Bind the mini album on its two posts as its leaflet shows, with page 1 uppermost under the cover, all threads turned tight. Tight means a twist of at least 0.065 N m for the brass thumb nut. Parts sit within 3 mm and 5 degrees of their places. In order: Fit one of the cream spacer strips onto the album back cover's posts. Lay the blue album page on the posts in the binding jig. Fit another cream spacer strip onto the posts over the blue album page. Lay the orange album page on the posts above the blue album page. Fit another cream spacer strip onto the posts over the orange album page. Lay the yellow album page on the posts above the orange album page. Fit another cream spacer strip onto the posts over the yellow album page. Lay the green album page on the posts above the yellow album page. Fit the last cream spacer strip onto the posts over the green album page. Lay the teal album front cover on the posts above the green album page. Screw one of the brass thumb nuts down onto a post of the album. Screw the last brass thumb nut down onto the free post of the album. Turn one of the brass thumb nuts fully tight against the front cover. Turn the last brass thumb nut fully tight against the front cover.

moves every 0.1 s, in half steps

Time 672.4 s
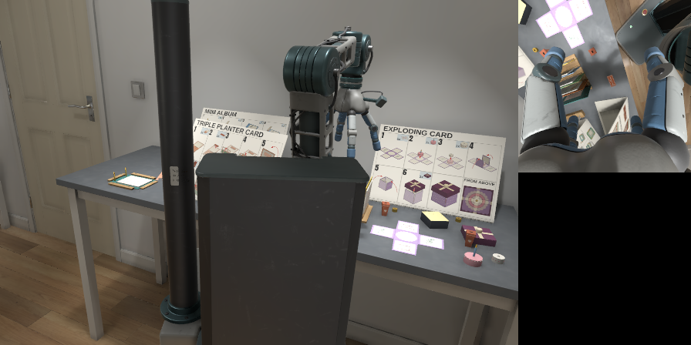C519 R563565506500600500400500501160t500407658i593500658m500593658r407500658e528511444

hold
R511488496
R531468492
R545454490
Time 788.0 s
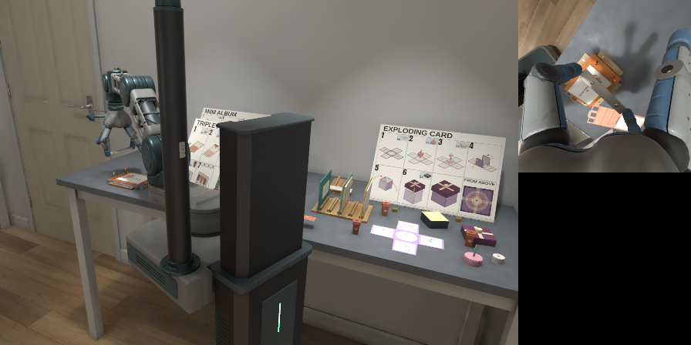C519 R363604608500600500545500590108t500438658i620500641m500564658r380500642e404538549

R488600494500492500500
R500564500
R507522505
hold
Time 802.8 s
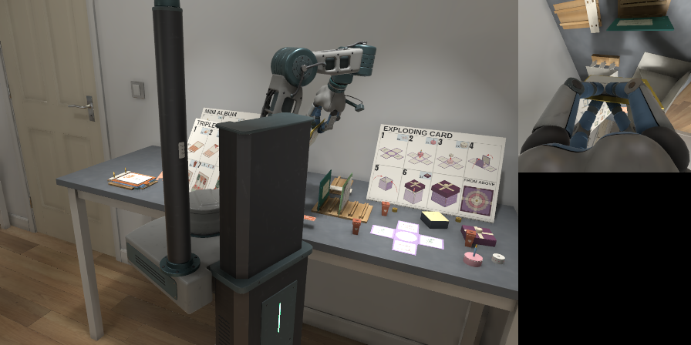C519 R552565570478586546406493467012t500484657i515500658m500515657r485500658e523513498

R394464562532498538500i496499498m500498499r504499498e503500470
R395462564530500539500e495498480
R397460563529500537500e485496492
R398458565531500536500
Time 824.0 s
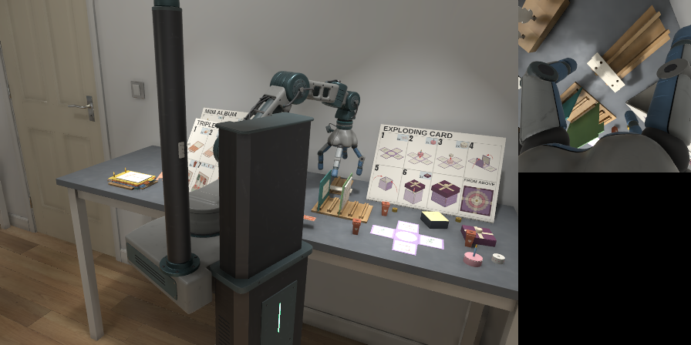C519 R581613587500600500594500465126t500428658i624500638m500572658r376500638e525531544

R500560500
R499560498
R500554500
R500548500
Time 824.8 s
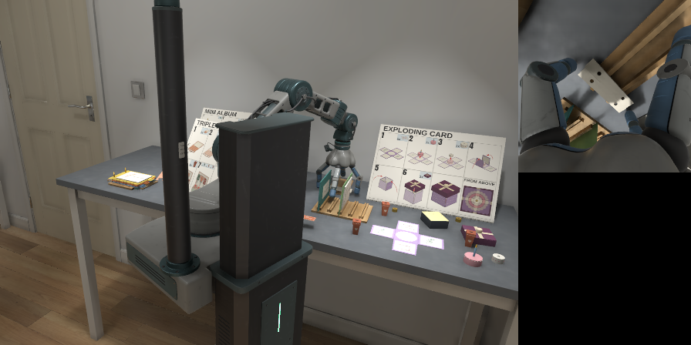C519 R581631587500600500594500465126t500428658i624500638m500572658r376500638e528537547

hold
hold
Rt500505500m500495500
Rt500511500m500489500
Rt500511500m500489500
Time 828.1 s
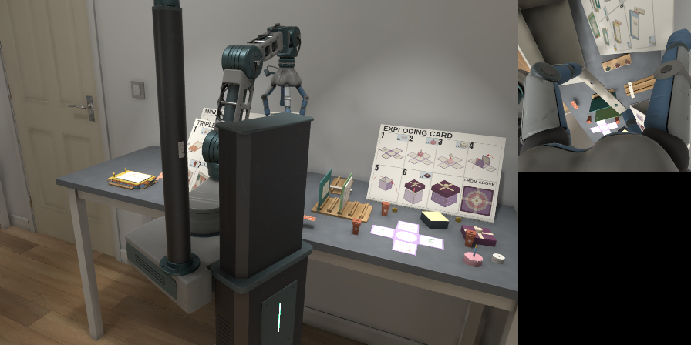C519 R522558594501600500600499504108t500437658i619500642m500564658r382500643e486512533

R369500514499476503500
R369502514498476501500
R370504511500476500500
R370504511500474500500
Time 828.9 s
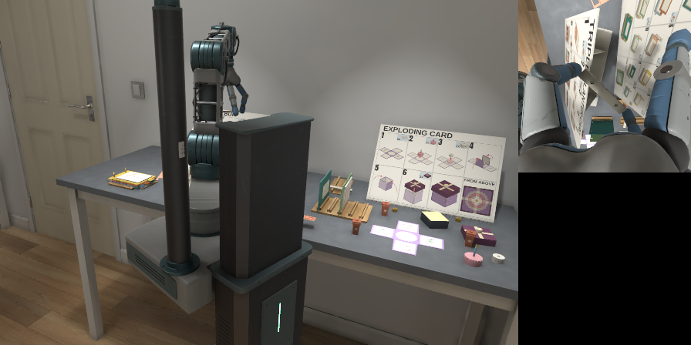C519 R467560599500600500591500540108t500437658i619500642m500564658r382500643e463510529

R371504509500474500500
R371504509501476502500
R368506508501476502500
R368506508500476500500
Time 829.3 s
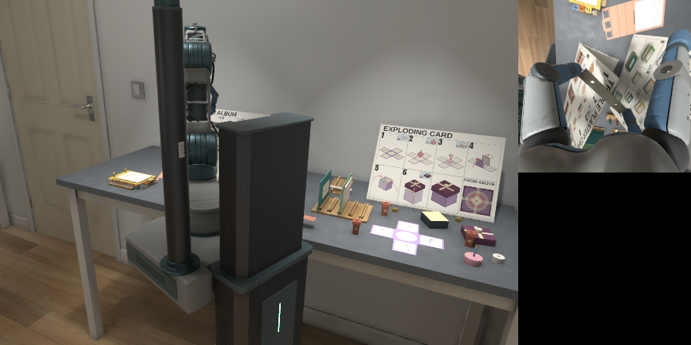C519 R439561601500600500583500556108t500437658i619500642m500564658r382500643e453511533

R371510509500476500500
R371516509501476502500
R373520508501476502500
R373526508501476502500
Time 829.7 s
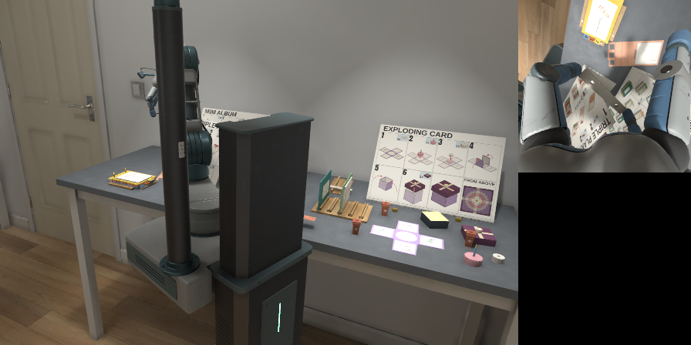C519 R411564604500600500571500570108t500437658i619500642m500564658r382500643e440515540

R375534507501478502500
R379546507501478502500
R384556507501480502500
R393570507502482499500e437546530
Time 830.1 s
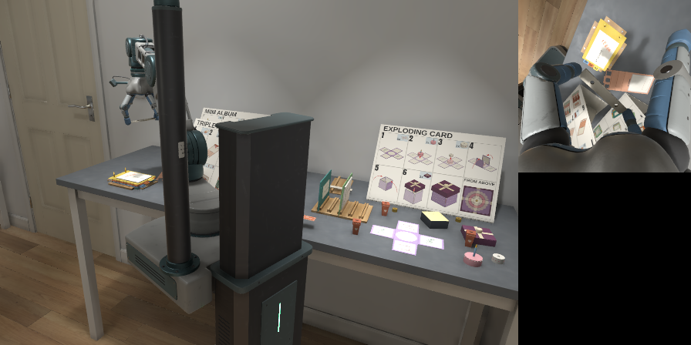C519 R385573605500600499559501581108t500437658i619500642m500564658r382500643e424523547

R401582507502482499500
R417596507501482502500
R429608505501484502500
R448616503501486502500
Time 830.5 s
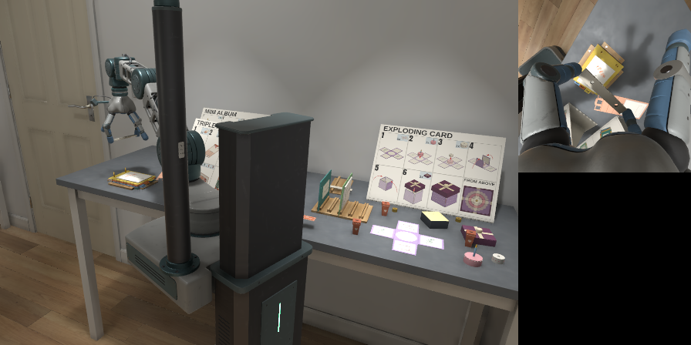C519 R367593607501600499548500588108t500437658i619500642m500564658r382500643e412533552

R466620503501486502500
R482608504501490502500
R493584503503494501500
R498554501
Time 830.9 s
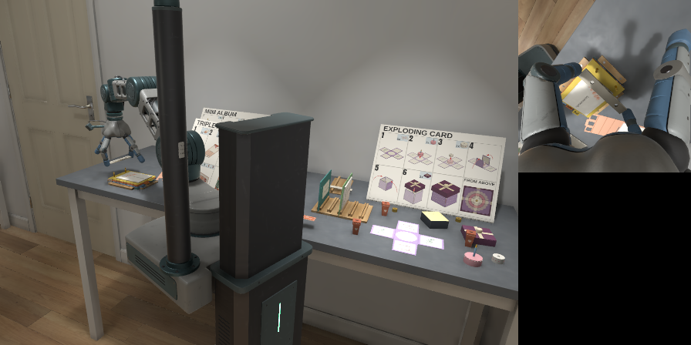C519 R361614607501600499542500591108t500437658i619500642m500564658r382500643e408539554

hold
R501504502
hold
hold
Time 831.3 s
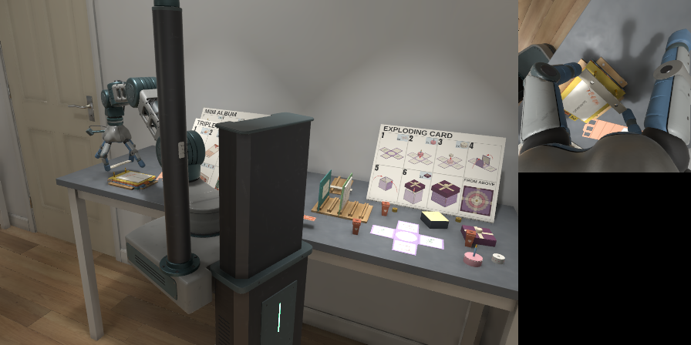C519 R361618607500600500541500591108t500437658i619500642m500564658r382500643e408539554

R496508502500492500500
R493516503500488500500
R493518503500492500500
R496516502
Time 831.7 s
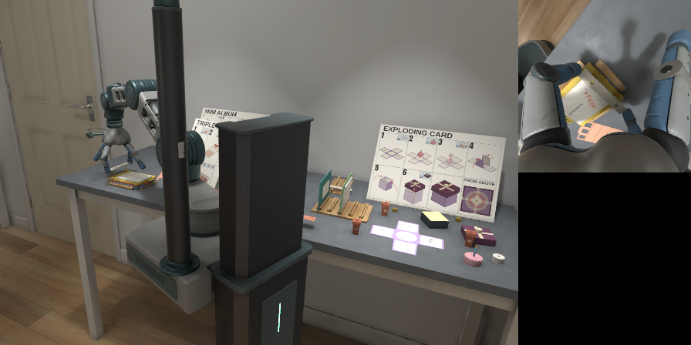C519 R360621608500600500536500593108t500437658i619500642m500564658r382500643e407541555

R499514498
R500512500
R500512500
R500514500
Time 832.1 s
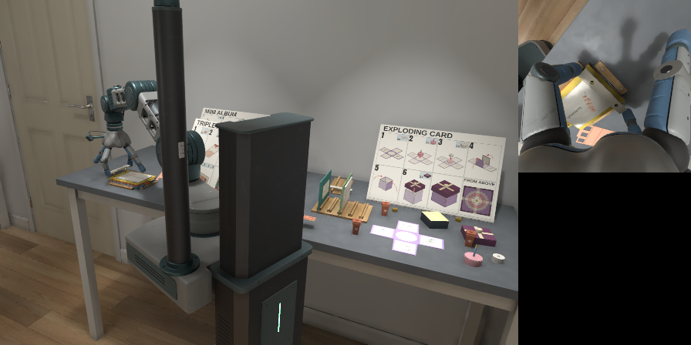C519 R360624608500600500536500593108t500437658i619500642m500564658r382500643e407542555

R500516500
R500516500
R500516500
R500516500t500501500i501500499m500498500
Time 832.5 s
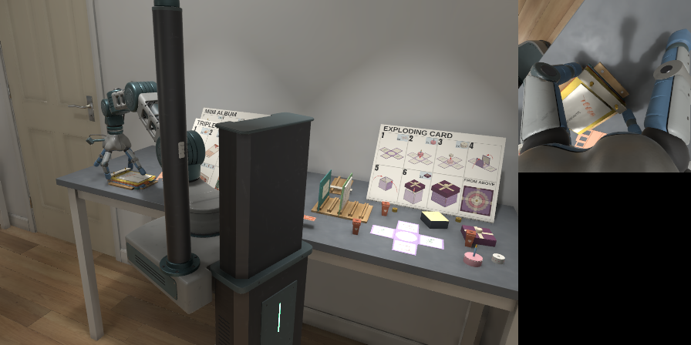C519 R360628608500600500536500593108t500437658i619500642m500564658r382500643e406543556

R500512500i501500500m500499500
Rt500499500m500501500
Rt500496500m500504500
Rt500494500m500506500
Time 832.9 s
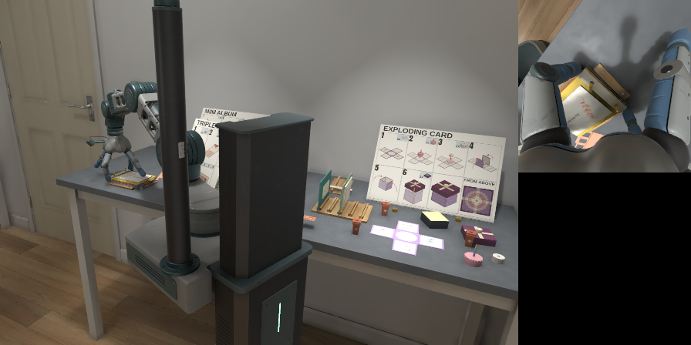C519 R360629608500600500536500593112t500435658i620500642m500566658r382500643e406544556

Rt500489500i502500498m500510500r497500498
Ri503500497r496500496
Ri503500497r495500496
hold
Ri502500498r498500498
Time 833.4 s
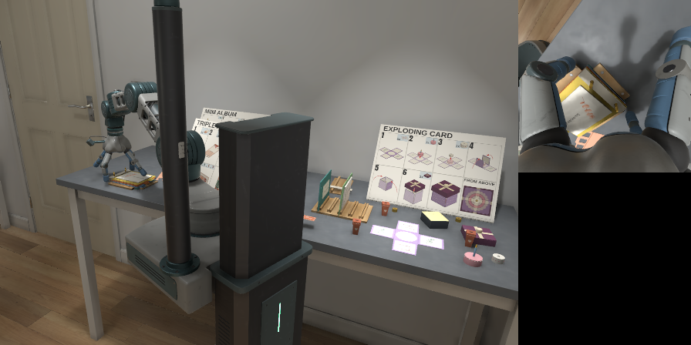C519 R360629608500600500536500593130t500425658i623500639m500575658r378500640e406544556

R500498500
R500488500
R500474500
R500454500
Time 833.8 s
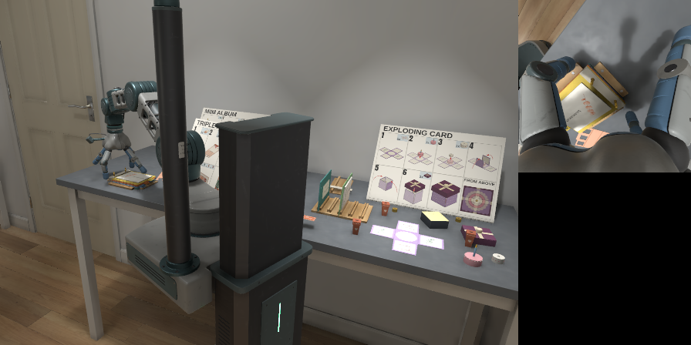C519 R360625608500600500536500593131t500425658i624500638m500575658r376500639e406543555

R500438500
R500436500
R502444499
R502468499
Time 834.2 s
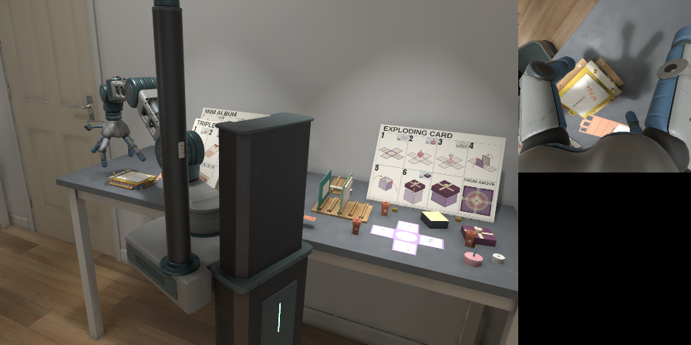C519 R360613608500600501536499593131t500425658i624500638m500575658r376500639e407539554

R500490500
hold
R500500500
hold
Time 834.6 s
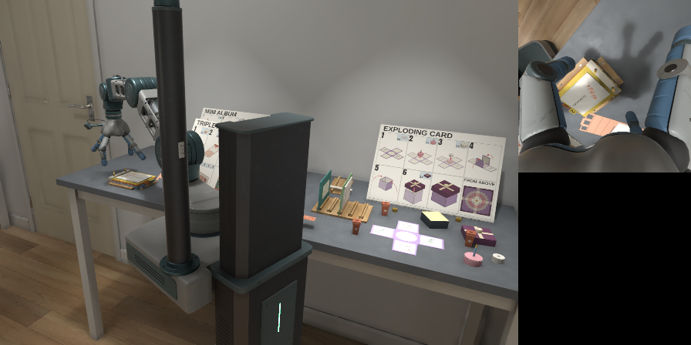C519 R360612608500600500536500593131t500425658i624500638m500575658r376500639e407539554

hold
Rt500499500i499500501m500502500r501500501
Rt500494501i492500507m500506501r508500507
Rt500488501i481500514m500512501r519500514
Rt500486500i474500517m500515500r526500516
Rt500488499i477500513m500512499r523500513
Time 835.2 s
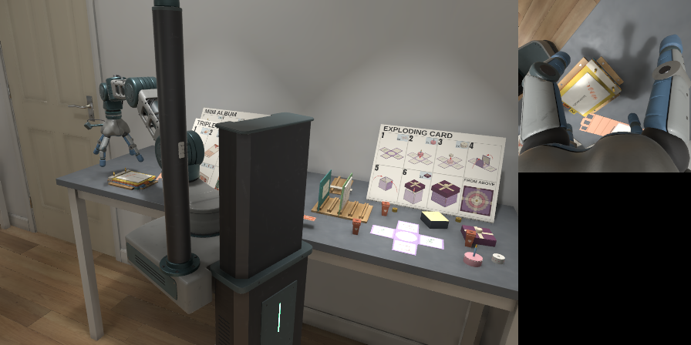C519 R360612608500600500536500593154t500413658i608500650m500586659r392500651e407539554

Rm500507499
Ri493500503
hold
Rr501500500
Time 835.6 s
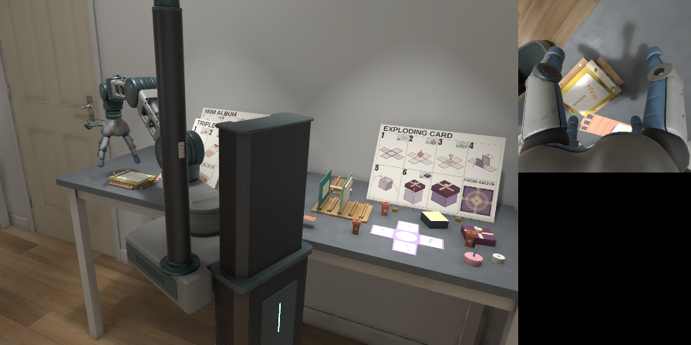C519 R360612608500600500536500593160t500406657i594500657m500593658r406500658e407539554

R509488500500496500500t500512500i487500500m500488500r512500500
R526470499500490500500
R551446495503480501500t500511499i489500499m500489499r511500499
R574426493503470501500t500511499i490500499m500490499r510500499e569436478
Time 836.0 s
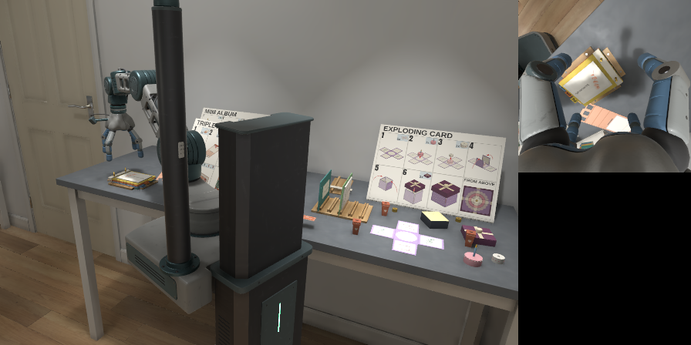C519 R367604607500600502526498597142t500420657i581500657m500581658r419500658e412533552

R591416492505460502500t500512500i488500500m500489500r511500500e584432471
R600414492507454501500t500513500i488500500m500488500r512500500e589434464
R601416489509448500500t500513500i488500500m500488500r512500500
R602418486510444502500t500512500i488500500m500489500r511500500
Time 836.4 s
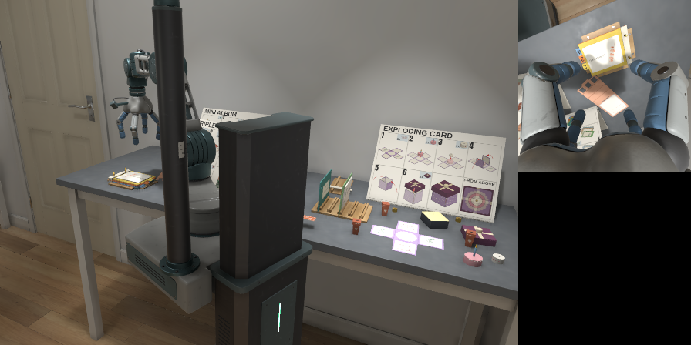C519 R388586605496600508491492599111t500436657i567500657m500567658r433500658e431519544

R605422487512442501500t500512500i488500500m500488500r512500500
R609424487515438499500t500512500i488500500m500488500r512500500
R611428486516436497500t500512500i488500500m500488500r512500500
R613432486516434497500t500512500i488500500m500488500r512500500
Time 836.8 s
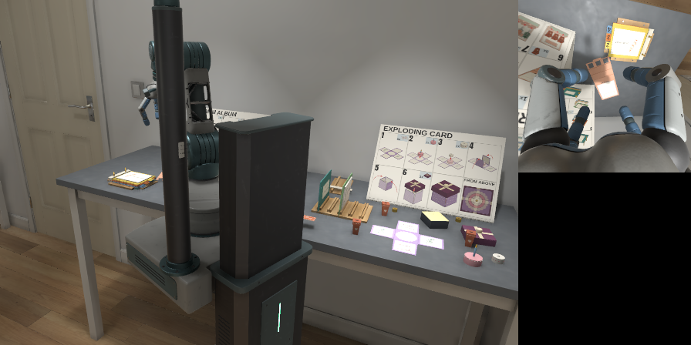C519 R411571602491598517448481583082t500451657i553500658m500553658r447500658e451511531

R616438487518434496500t500512500i488500500m500488500r512500500
R617442486519434493500t500512500i488500500m500488500r512500500
R618448483520436490500t500512500i488500500m500487500r513500500
R623456483519438489500t500512500i488500500m500487500r513500500
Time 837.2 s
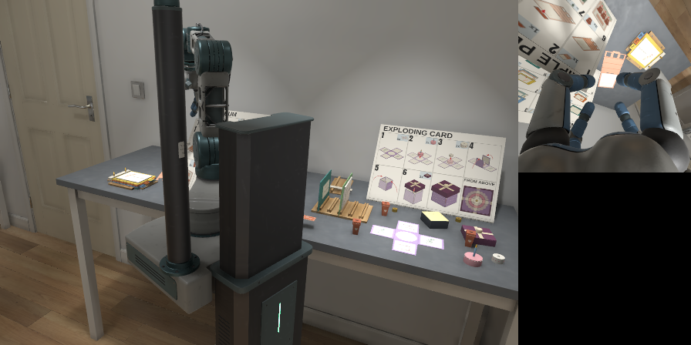C519 R432560599486596525418475552056t500465657i540500658m500540658r459500658e469510518

R625464482518440487500t500512500i488500500m500487500r513500500
R626472481515442486500t500507500i488500500m500487500r513500500
R626482480515444486500t500505500i488500500m500489500r511500500
R629488478515448484500t500503500i494500500m500494500r506500500
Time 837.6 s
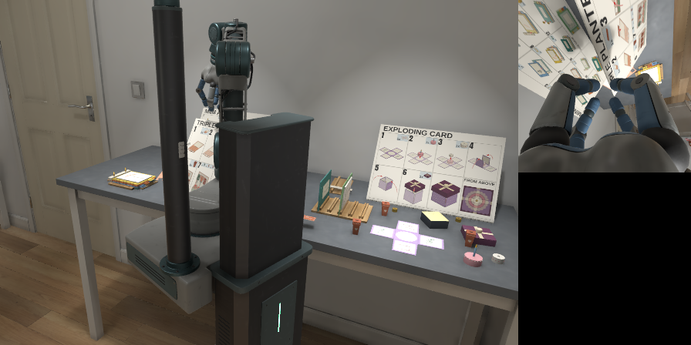C519 R463553594484594531402482504028t500477658i524500658m500524658r476500658e483510509

R628494476512452483500t500501499i499500499m500498499r502500499
R626502475509456482500t500503500i498500499m500497499r503500499
R626510475505462482500t500499500i499500500m500499500r501500500
R625514473503468483500t500501499i497500499m500497499r503500499
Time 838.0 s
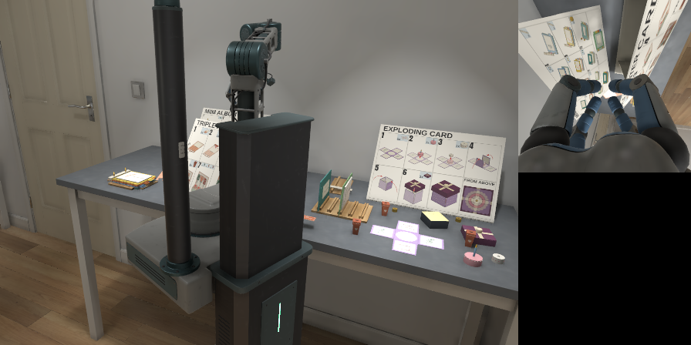C519 R489554588486593533404495473025t500478657i523500657m500522657r478500657e493510505

R625520473498478487500t500500501i499500500m500500501r501500500
R623526470495490489500t500501500
R622530468493498490500i500500501
R619534465493502490500
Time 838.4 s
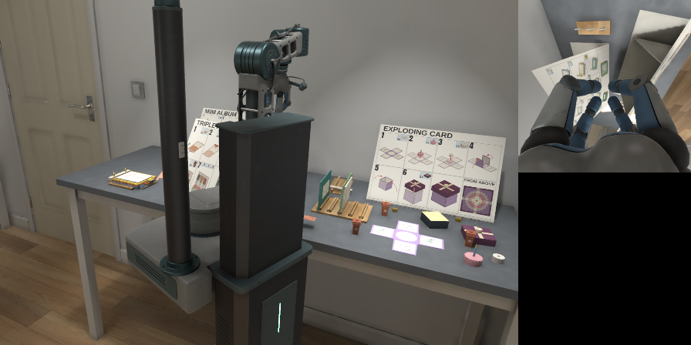C519 R513559582490595529406500465024t500479657i522500657m500522658r479500657e499510504

R618536463492502488500m500500499e510500489
R617538462492502488500
R613542459492502488500
R612544457491502486500
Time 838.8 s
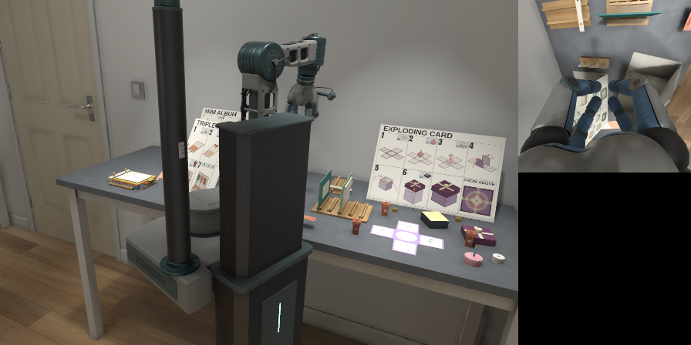C519 R541569572497597523406505466023t500479657i522500658m500522657r479500657e502510502

R610548456491502486500
R608550452492502488500
R607552451493502490500
R605554450493500490500
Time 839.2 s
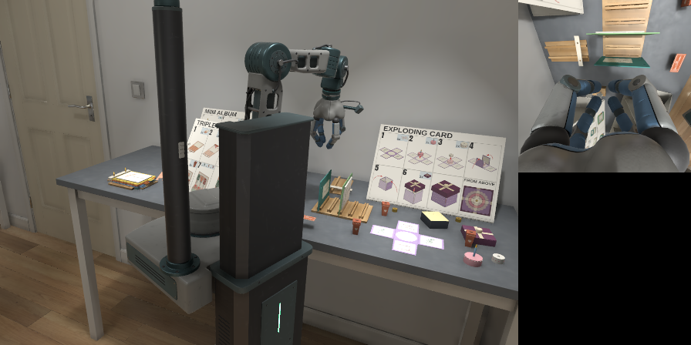C519 R564580562503598518407509465024t500479657i522500658m500522657r479500657e507510504

R601558451496500491500
R598562451
R583558456497502495500
R560548467
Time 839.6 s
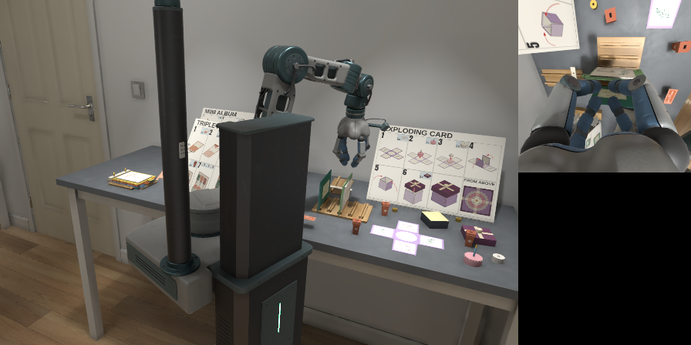C519 R583592551506599516407511465024t500479657i522500658m500522657r479500657e518512505

R533532482
R513516494
hold
hold
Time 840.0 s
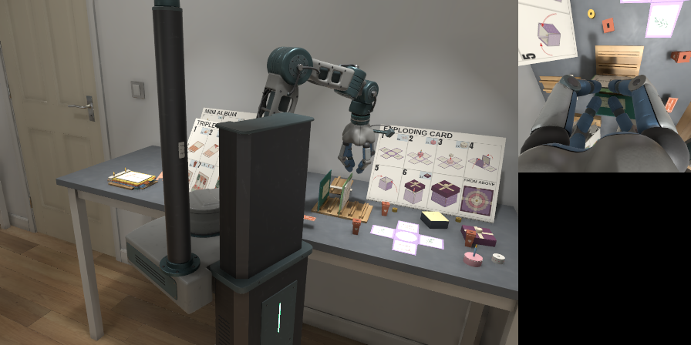C519 R585596550507599515407512465024t500479657i522500658m500522657r479500657e521513505

hold
hold
hold
R491512504
R484530508
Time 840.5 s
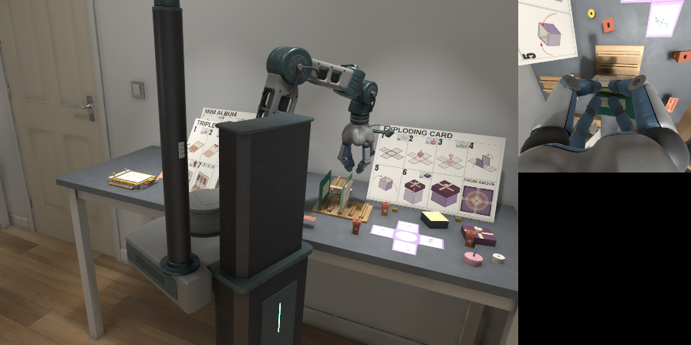C519 R585596550507599515407512465024t500479657i522500658m500522657r479500657e521512505

R480548510
R481560507
R488554503
R495538503
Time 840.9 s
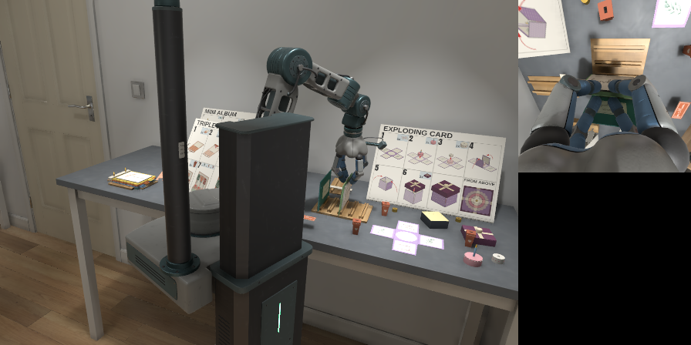C519 R581607552507599515407512465024t500479657i522500658m500522657r479500657e521513507

R498520501
hold
hold
Rt500504500i494500499m500496500r504500500
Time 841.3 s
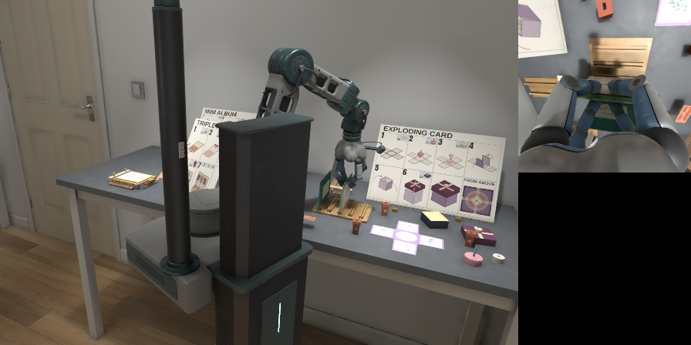C519 R581610552507599515407512465023t500479657i522500658m500522657r479500657e522513508

Ri494500499
Rt500504500i495500500m500496500r504500500
Rt500504500i496500500m500496500r504500500
Rt500504500i496500500m500496500r505500500
Rt500502500i498500500m500496500r500500501
Rt500502499i496500498m500497498r504500498
